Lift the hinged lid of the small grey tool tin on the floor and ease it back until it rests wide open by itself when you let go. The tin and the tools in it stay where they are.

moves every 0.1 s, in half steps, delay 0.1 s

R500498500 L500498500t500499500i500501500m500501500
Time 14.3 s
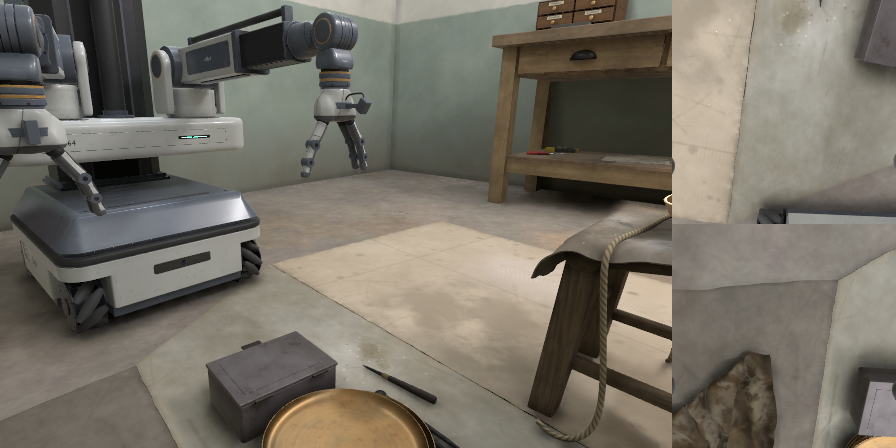C515 R393537399500600500570500571126t500425646i512574647m488574647e380476421 L499529462500600501430500429126t500575645i512426647m488426647e480469479

L496500498502506498500t500491500i500509500m500509500
L491506491504514496500t500488500i500512500m500512500
L481514481505524492500t500489500i500511500m500511500
L470524470507530490500t500492500i500511500m500511500
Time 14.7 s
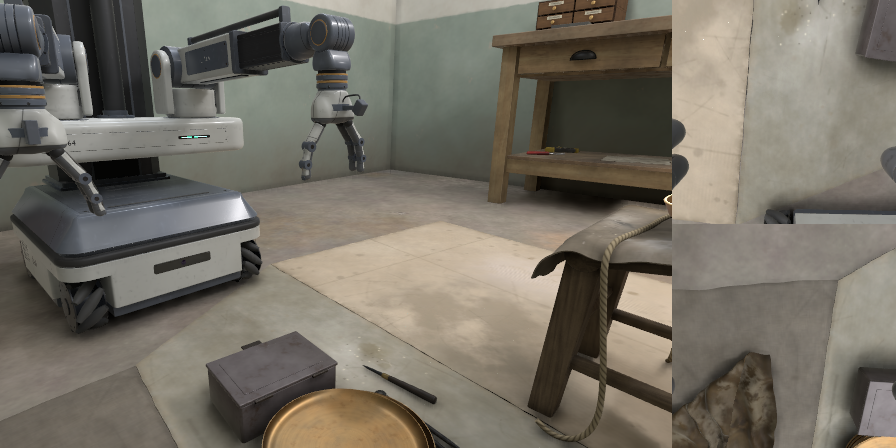C515 R393537399500600500570500571126t500425646i512574647m488574647e380476421 L497531460503600503423504436109t500564646i512438647m488438647e477470476

L463532463507534490500t500493500i500511500m500511500
L459536459507536488500t500494500i500511500m500511500
L459536459505536488500t500494500i500511500m500511500
L459538459505536488500t500494500i500511500m500511500
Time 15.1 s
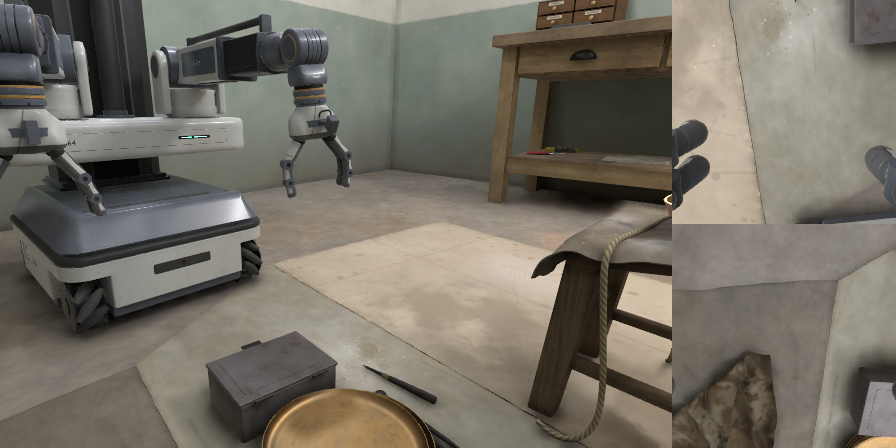C515 R393537399500600500570500571126t500425646i512574647m488574647e380476421 L489539452512599506410513458088t500556646i512450647m488450647e466477468

L461538459503536488500t500493500i500511500m500511500
L461538459503536486500t500492500i500511500m500511500
L461540461501534486500t500491500i500511500m500511500
L461542461501534488500t500491500i500505500m500505500
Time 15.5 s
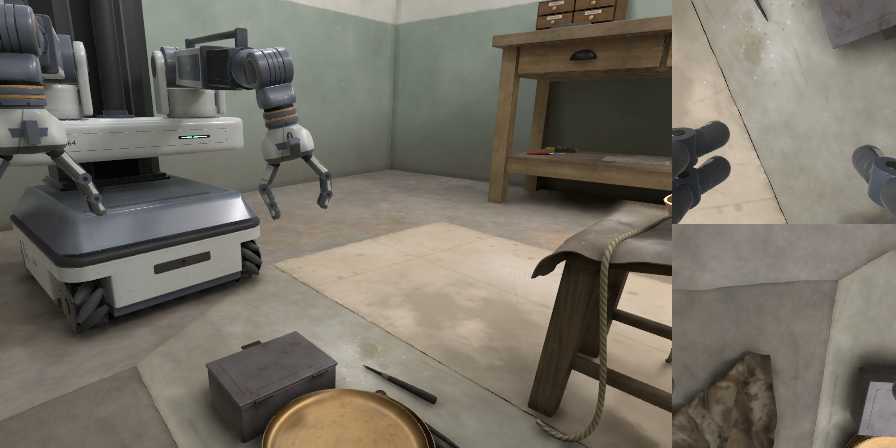C515 R393537399500600500570500571126t500425646i512574647m488574647e380476421 L481547443523597505404523482067t500547646i512463647m488463647e454485462

L463542463501536488500t500491500i500504500m500504500
L463542463499536486500t500491500
L465544465499534488500t500499499i500503499m500503499
L467546465499534488500t500496499i500506499m500506499
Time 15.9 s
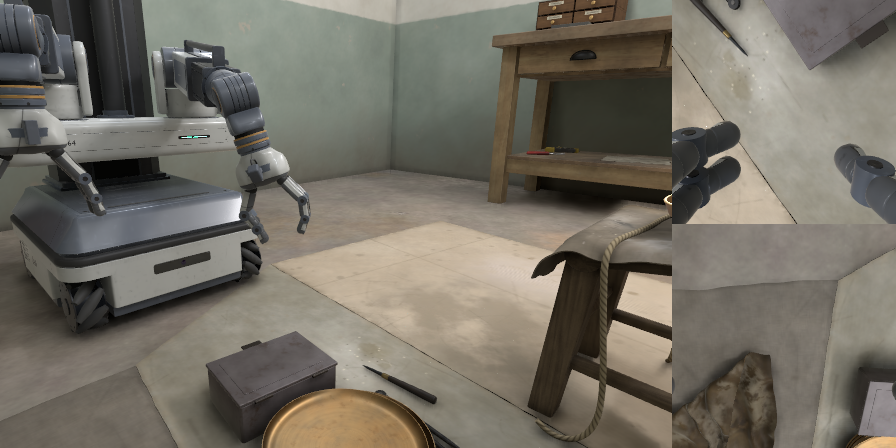C515 R393537399500600500570500571126t500425646i512574647m488574647e380476421 L474557435532595498405532507053t500538646i512467647m488467647e444494459

L469548465497536488500t500498500i500501500m500501500
L466548467495536488500t500494500i500502500m500502500
L470550470495536488500t500497500i500498500m500498500
L472552470495536488500i500498500m500498500
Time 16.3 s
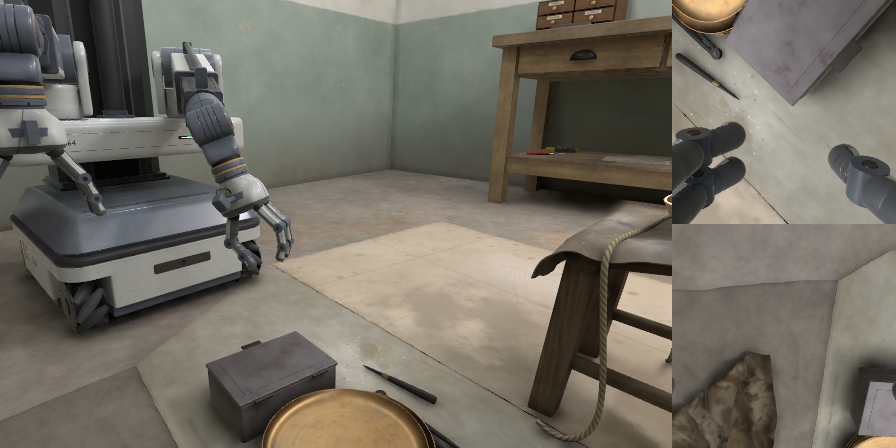C515 R393537399500600500570500571126t500425646i512574647m488574647e380476421 L467568428538591487414540531047t500534646i512469646m488469646e435504458

L476554472493536487500
L478556476493534489500
L483560481493534489500
L487560481491536489500
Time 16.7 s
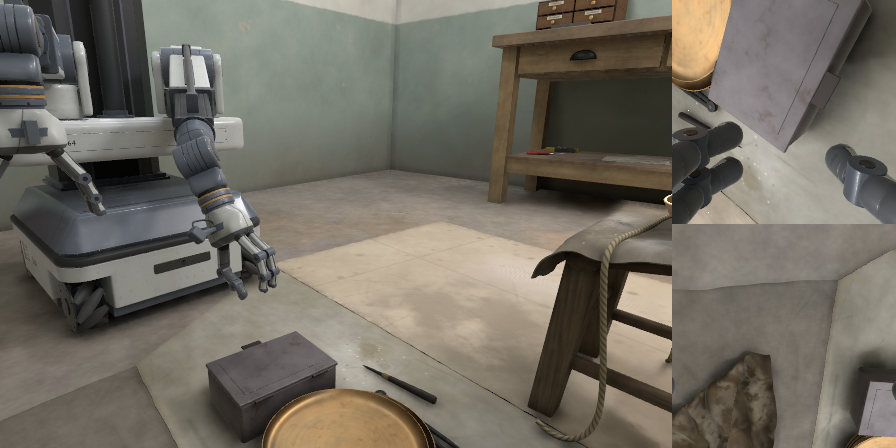C515 R393537399500600500570500571126t500425646i512574647m488574647e380476421 L463580422541587473428549549048t500533645i512468646m488468646e430516460

L491554487491536489500
L496544494491536491500
L500532498490530493500
L500520500492524495500
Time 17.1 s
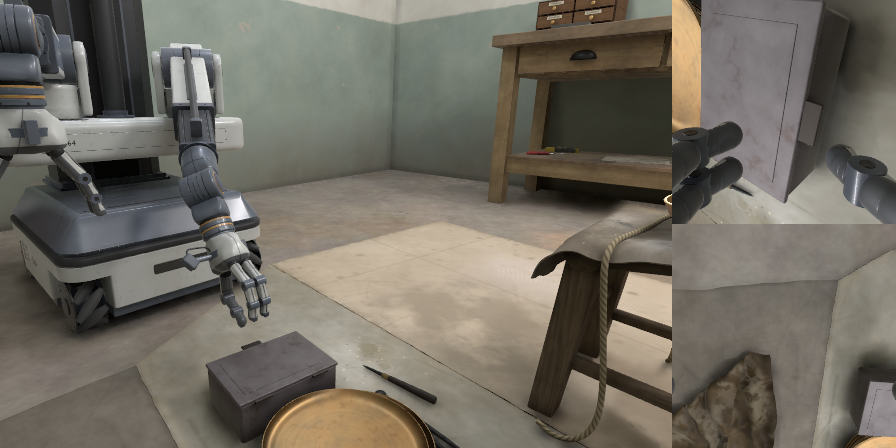C515 R393537399500600500570500571126t500425646i512574647m488574647e380476421 L462590420538582458445557562048t500533645i512468646m488468646e431527466

L500510500494514496500
L500502500498506498500
hold
hold
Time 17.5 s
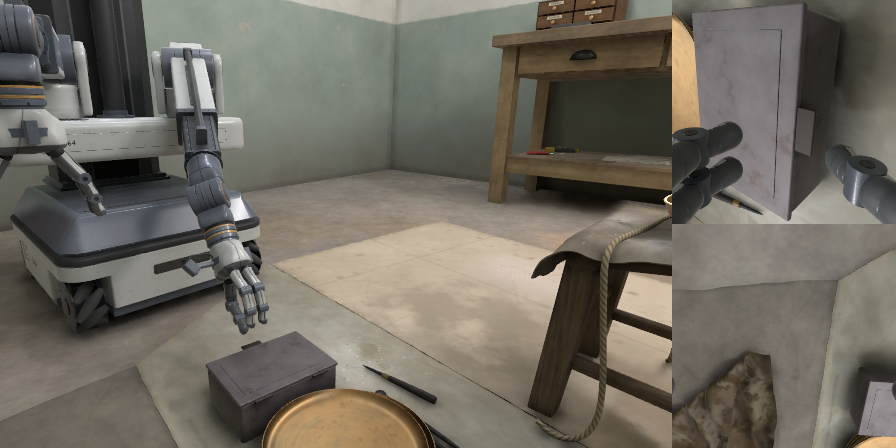C515 R393537399500600500570500571126t500425646i512574647m488574647e380476421 L462592420536581454451559564048t500533645i512468646m488468646e432529468

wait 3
L500496500
hold
L500496500
hold
hold
L502506498
L504516494
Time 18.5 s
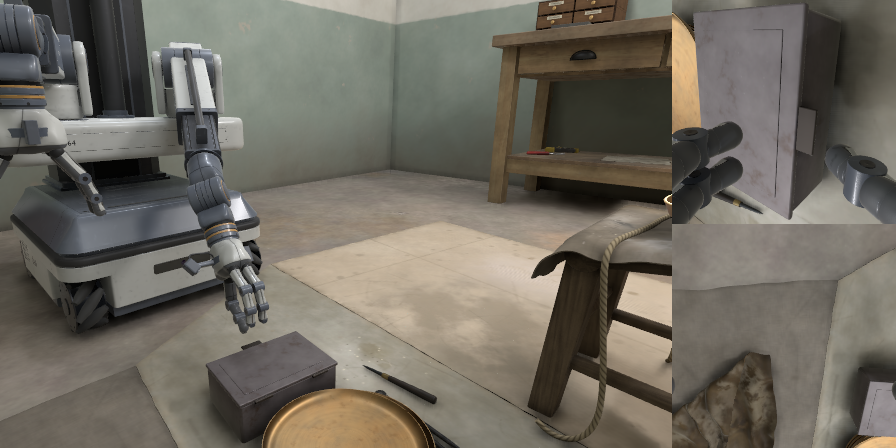C515 R393537399500600500570500571126t500425646i512574647m488574647e380476421 L462591420536581454450559564048t500533645i512468646m488468646e432529468

L509530489
L513538483
L518540479
L518532477
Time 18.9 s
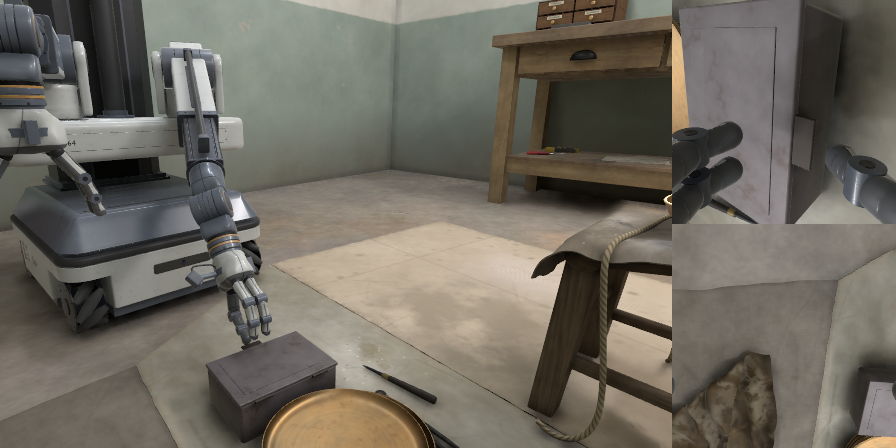C515 R393537399500600500570500571126t500425646i512574647m488574647e380476421 L464599417536581454450559564048t500533645i512468646m488468646e434536464

L515518481
L511506487498498502500
L507496492
L502488496500500500500
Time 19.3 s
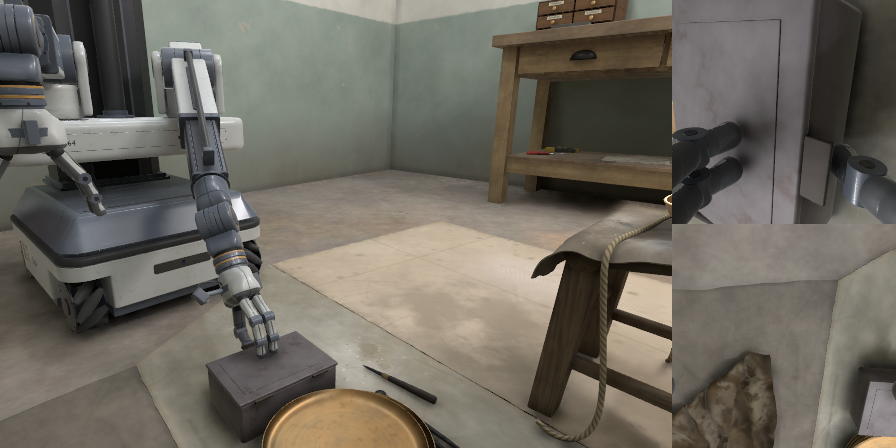C515 R393537399500600500570500571126t500425646i512574647m488574647e380476421 L467602413536581453449559563048t500533645i512468646m488468646e437539461

L500478500
L500468500
L502456498
L504446494
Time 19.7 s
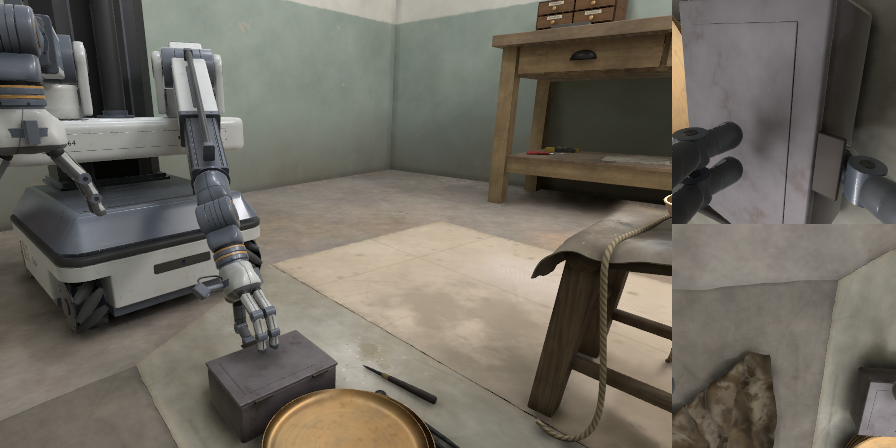C515 R393537399500600500570500571126t500425646i512574647m488574647e380476421 L467598413536581454450559564049t500534645i512468646m488468646e437534461

L509436489
L515430481
L522426474
L527428466
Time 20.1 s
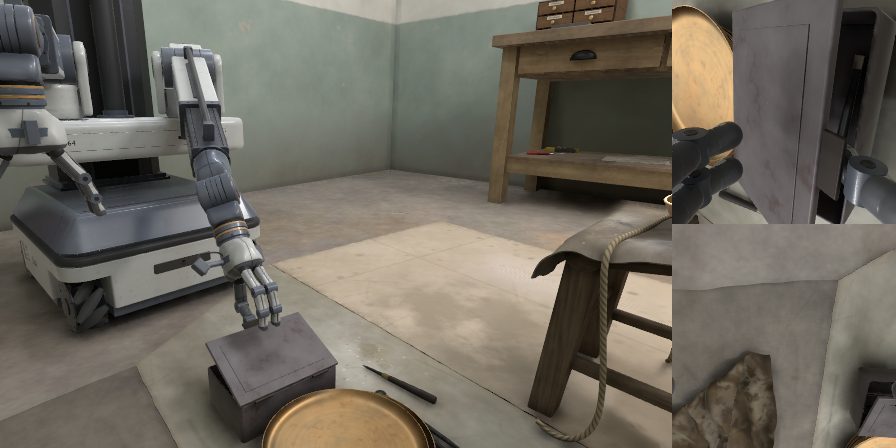C515 R393537399500600500570500571126t500425646i512574647m488574647e380476421 L470584410536581454450559564049t500534645i512468646m488468646e439522458

L531436460
L533444456t500499500
L538454455
L538462453
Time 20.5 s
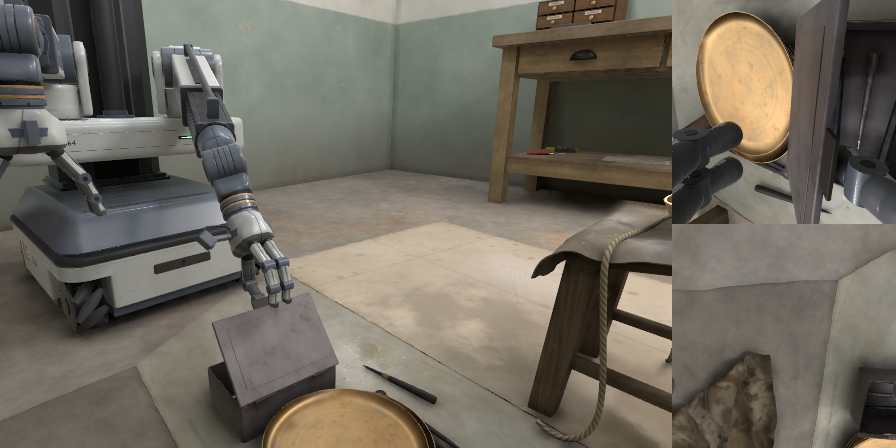C515 R393537399500600500570500571126t500425646i512574647m488574647e380476421 L476572401536581454450558564049t500534645i512468646m488468646e445513450

L538470453
L538476453
L536486455
L533490458
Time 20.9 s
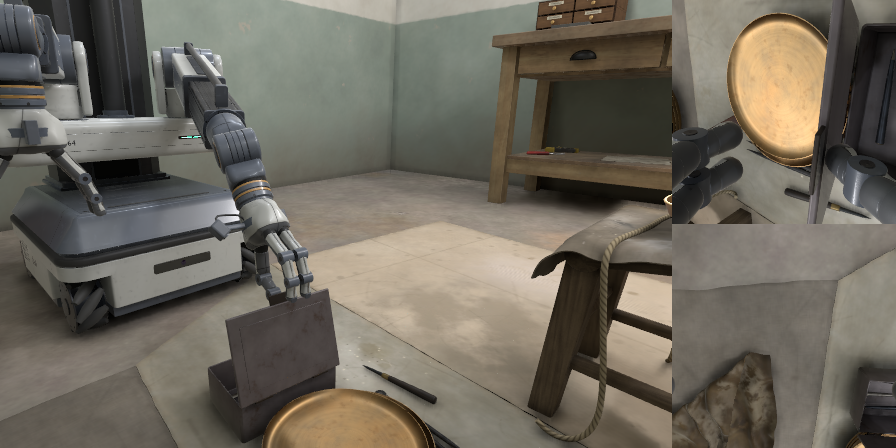C515 R393537399500600500570500571126t500425646i512574647m488574647e380476421 L484567391536581454450558564048t500533645i512468646m488468646e452510440

L529494464
L524498470
L520502475
L516502479
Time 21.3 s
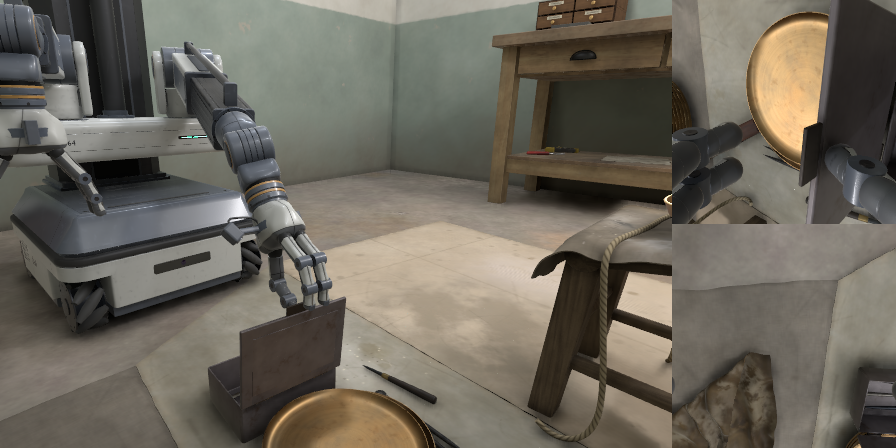C515 R393537399500600500570500571126t500425646i512574647m488574647e380476421 L490566384536581454450558564048t500533645i512468646m488468646e457510433

L513502483
L509502487
L507500490
L504500494
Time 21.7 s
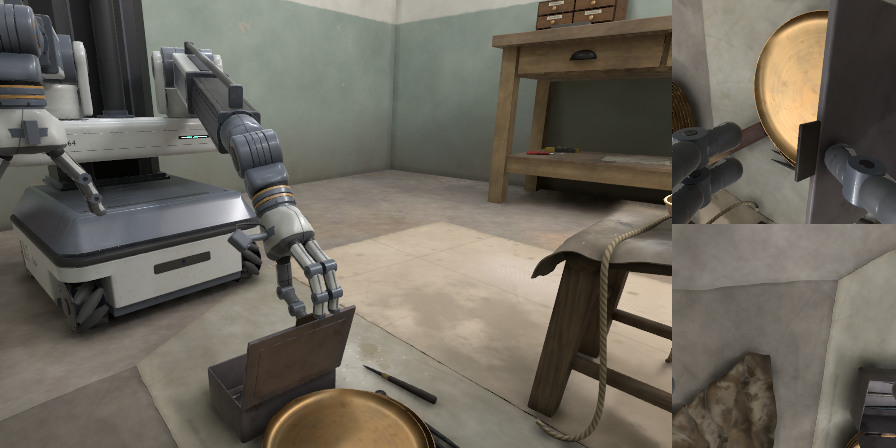C515 R393537399500600500570500571126t500425646i512574647m488574647e380476421 L493567381536581454450559564048t500533645i512468646m488468646e460511430

hold
hold
hold
L498490504t500509500i500492500m500492500
L493482508t500517500i500483500m500483500
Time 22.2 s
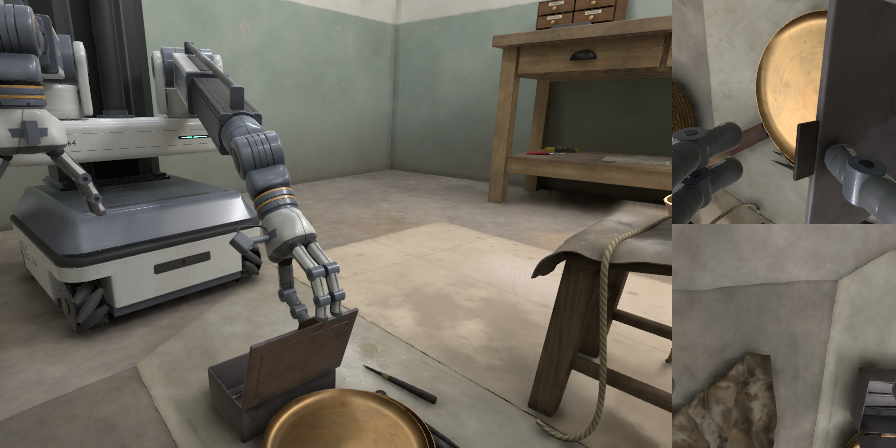C515 R393537399500600500570500571126t500425646i512574647m488574647e380476421 L493568380536581454450559564048t500533645i512468646m488468646e460511430

L487470517t500524500i500476500m500476500
L478460526t500526500i500473500m500473500
L471448538t500527500i500477501m500477501
L464444545
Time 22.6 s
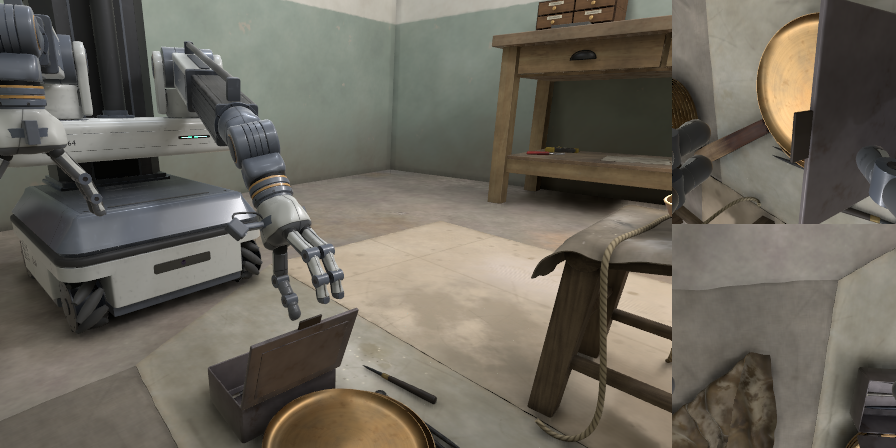C515 R393537399500600500570500571126t500425646i512574647m488574647e380476421 L490561384536581454450559563103t500561646i512440647m488440647e456504436

L460444551t500509499i500490499m500490499
L458446553t500503499
L458450555
L460454553t500501500
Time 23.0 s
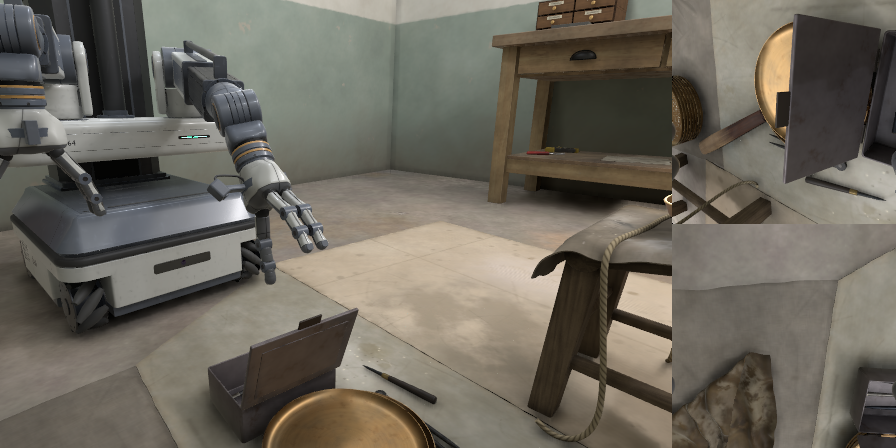C515 R393537399500600500570500571126t500425646i512574647m488574647e380476421 L481550395536581454450559563126t500575646i512427647m488427647e447494447

L469466540
L480478527
L491488511
hold
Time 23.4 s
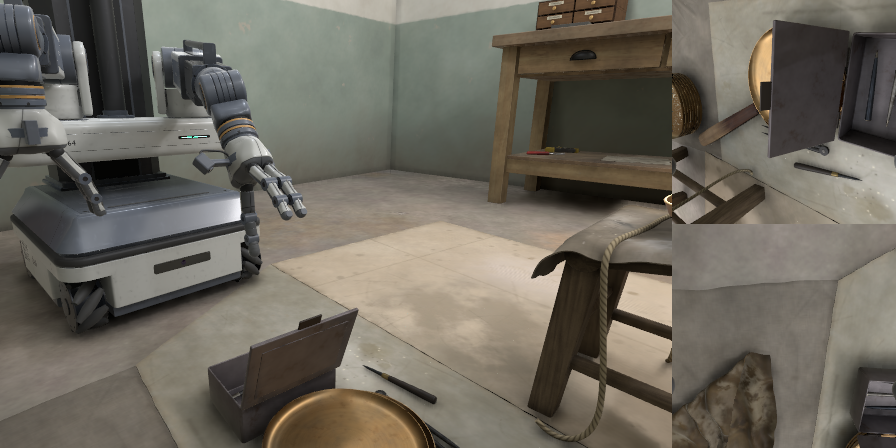C515 R393537399500600500570500571126t500425646i512574647m488574647e380476421 L475544403536581454450559563126t500576646i512427647m488427647e443490454

hold
hold
hold
hold
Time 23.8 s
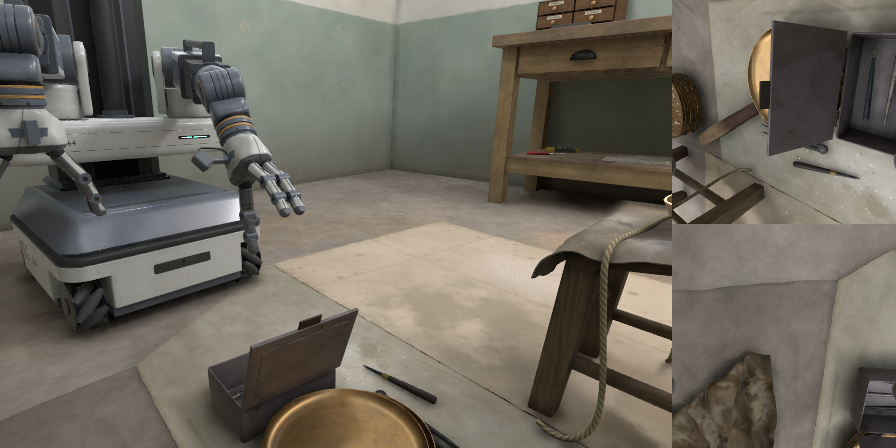C515 R393537399500600500570500571126t500425646i512574647m488574647e380476421 L475544403536581454450559563126t500575646i512427647m488427647e443490453

hold
hold
hold
hold
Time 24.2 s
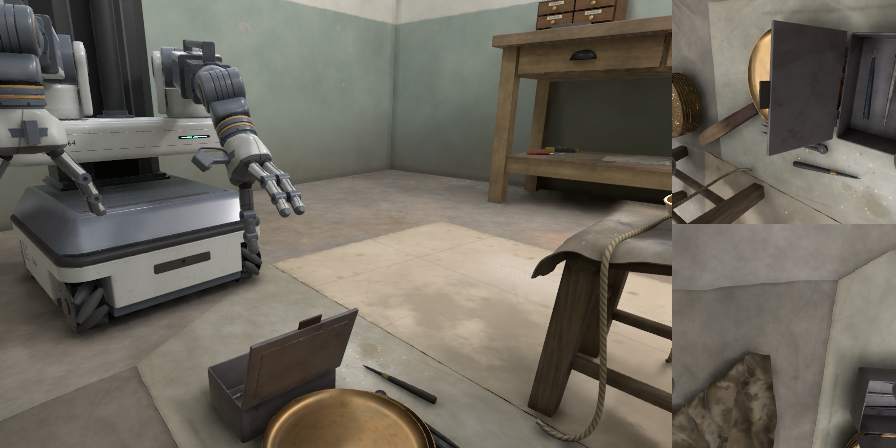C515 R393537399500600500570500571126t500425646i512574647m488574647e380476421 L475544403536581454450559564126t500575646i512427647m488427647e443490453

done
